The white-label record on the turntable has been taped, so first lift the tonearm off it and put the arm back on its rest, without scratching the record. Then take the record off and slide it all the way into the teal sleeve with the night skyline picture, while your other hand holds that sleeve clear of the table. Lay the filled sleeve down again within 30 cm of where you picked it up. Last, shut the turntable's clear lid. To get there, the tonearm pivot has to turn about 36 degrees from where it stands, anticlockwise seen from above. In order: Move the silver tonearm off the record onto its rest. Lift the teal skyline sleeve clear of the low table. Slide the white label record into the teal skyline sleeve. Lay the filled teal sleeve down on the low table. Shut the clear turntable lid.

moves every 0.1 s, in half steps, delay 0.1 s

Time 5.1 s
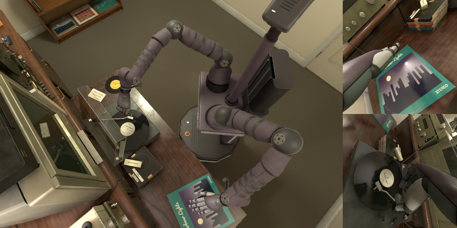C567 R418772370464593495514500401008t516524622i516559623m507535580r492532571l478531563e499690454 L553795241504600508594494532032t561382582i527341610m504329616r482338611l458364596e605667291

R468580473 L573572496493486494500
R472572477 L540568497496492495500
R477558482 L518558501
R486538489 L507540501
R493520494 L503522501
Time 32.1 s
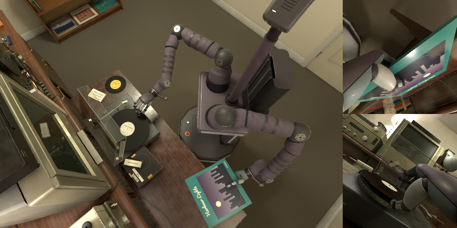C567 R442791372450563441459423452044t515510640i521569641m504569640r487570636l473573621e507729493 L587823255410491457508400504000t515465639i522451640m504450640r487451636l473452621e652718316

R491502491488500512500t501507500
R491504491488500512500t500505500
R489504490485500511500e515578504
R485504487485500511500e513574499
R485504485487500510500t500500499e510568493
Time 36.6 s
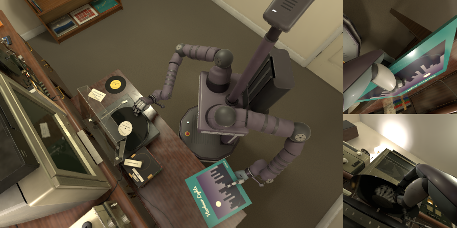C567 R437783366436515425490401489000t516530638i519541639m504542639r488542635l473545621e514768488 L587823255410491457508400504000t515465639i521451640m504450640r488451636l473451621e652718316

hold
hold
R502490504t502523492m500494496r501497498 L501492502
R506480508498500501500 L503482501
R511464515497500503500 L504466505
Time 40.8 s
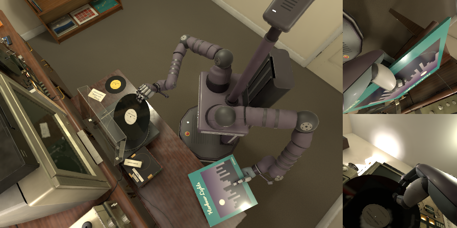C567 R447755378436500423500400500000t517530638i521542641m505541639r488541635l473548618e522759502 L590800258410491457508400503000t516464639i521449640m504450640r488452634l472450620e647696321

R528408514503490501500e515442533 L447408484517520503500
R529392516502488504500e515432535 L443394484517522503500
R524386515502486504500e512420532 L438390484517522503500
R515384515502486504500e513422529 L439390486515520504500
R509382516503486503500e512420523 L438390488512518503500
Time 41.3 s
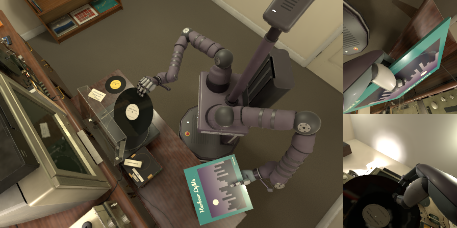C567 R452737380441501419501400498000t517530638i521542641m505541639r488541635l473548618e524748508 L580782255405494469509401491000t516464639i521449640m504450640r488452634l472450620e633677313

R506382519503486503500 L436390493512516503500e397416491
R510382522502486504500 L435390496511514504500
R518384525501488502500 L434392499511514504500
R525386526501488502500 L434394503509512505500
R526394524501490502500 L438402508508512503500
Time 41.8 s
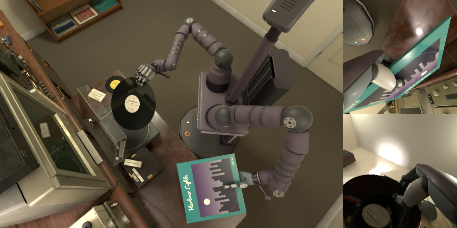C567 R454713384450502414503400496000t517530638i521542641m505541639r488541635l473548618e528731512 L566760254402496479509402481000t516464639i521449640m504450640r488452634l472450620e611659311

R525406522502490504500 L442412513506510504500
R523412518502492504500 L445420514506510504500e409460521
R526414515501492502500 L446424515506508504500e462472547
R528412514501492502500 L448422516506508504500e506478572
R534408513501490502500 L443416523506510504500e524484588
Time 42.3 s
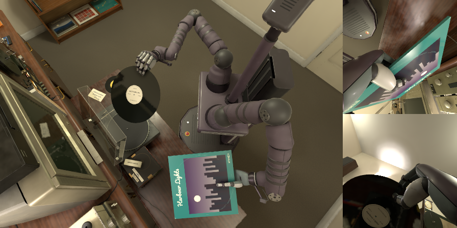C567 R460693388456504410504400494000t517530638i521542641m505541639r488541635l473548618e534719515 L553742256401496486508404474000t516464639i521449640m504450640r488452634l472450620e589649314

R540400515502488504500 L433412532508510503500e526488593
R547396516502488504500 L426410540508512503500
R554396518502488504500 L424410545508512503500
R563400518501488502500 L423412549508512503500
R567404518501488502500 L424414551508512503500
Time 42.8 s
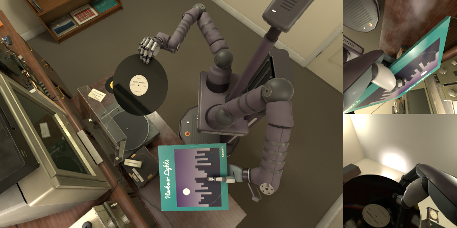C567 R468673391463505407506400492000t517530638i521542641m505541639r488541635l473548618e541710517 L539724263400495492507405468000t516464639i521449640m504450640r488452634l472450620e594646333

R565404519501488502500 L425418557508512503500
R562402521502488504500 L426422566510512502500
R556398523502488504500 L427428572511512504500
R552394523502488504500 L428432574511512504500
R550392524501486502500 L429436577511512504500
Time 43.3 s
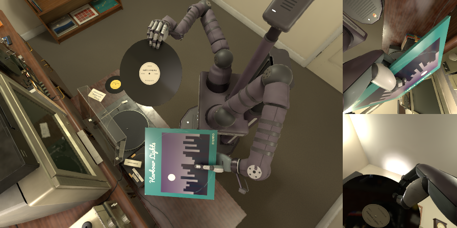C567 R482653395471506404508401491000t517530638i521542641m505541639r488541635l473548618e547706518 L523707276400494500505408462000t516464639i521449640m504450640r488452634l472450620e597647348

R547392523501486502500 L431438581510514502500
R544392526501486502500 L434442588510514502500
R542392525503488501500 L438448591512516503500
R536404521501488502500 L447458583511514504500
R529424516501490502500 L459468566510512502500
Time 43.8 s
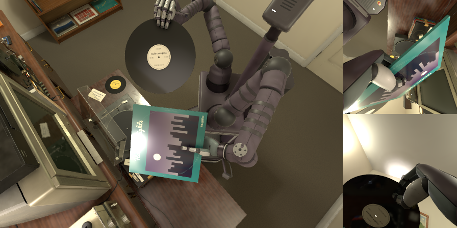C567 R492630400480508402511401490000t517530638i521542641m505541639r488541635l473548618e553695516 L509694293401493509503411455000t516464639i521449640m504450640r488452634l472450620e600649358

R519450509 L473478543
R511472506 L485486524
R505486502 L493492510501502502500
R503494501
L500498500
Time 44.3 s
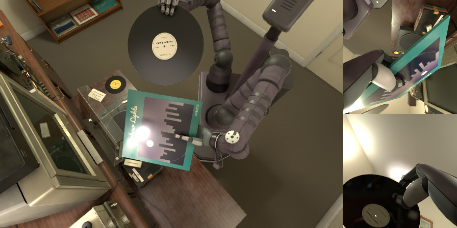C567 R496620402484509402512401489000t517530638i521542641m505541639r488541635l473548618e557688513 L503690303401492513501413451000t516464639i521449640m504450640r488452634l472450620e601651361

hold
hold
R500500500500500500500
hold
L503500497
R502498499
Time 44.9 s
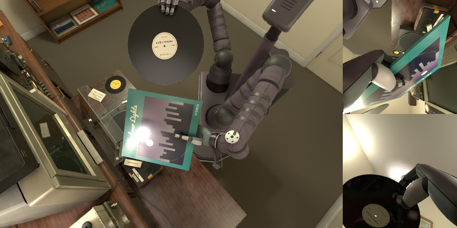C567 R496620402484509402512401489000t517530638i521542641m505541639r488541635l473548618e557688513 L502690303401491514501413451000t516464639i521449640m504450640r488452634l472450620e601651361

hold
hold
hold
R489508490500496500500
R477516482500494500500
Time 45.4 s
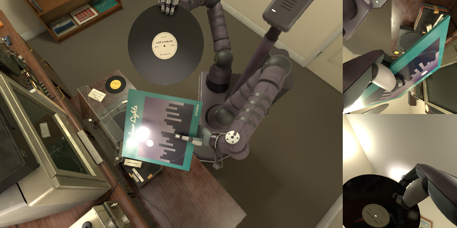C567 R496620402484509402512401489000t517530638i521542641m505541639r488541635l473548618e557687513 L503690303401491514501413451000t516464639i521449640m504450640r488452634l472450620e601651361

R473522473
R478522470
R488520473
R494516476
R497514479
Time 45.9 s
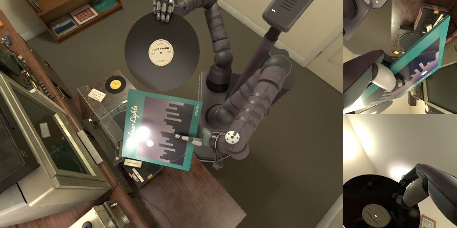C567 R492624397487509401512401489000t517530638i521542641m505541639r488541635l473548618e552687511 L503690303401491514501413451000t516464639i521449640m504450640r488452634l472450620e601651361

R499510483
R503508488
R508504492
R515502495
R521502497
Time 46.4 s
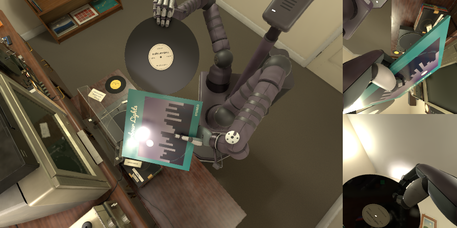C567 R492626394487509401512401489000t517530638i521542641m505541639r488541635l473548618e550688511 L503690303401491514501413451000t516464639i521449640m504450640r488452634l472450620e601651361

R525502498
R527502497
R527502497
R524502496
R524502496
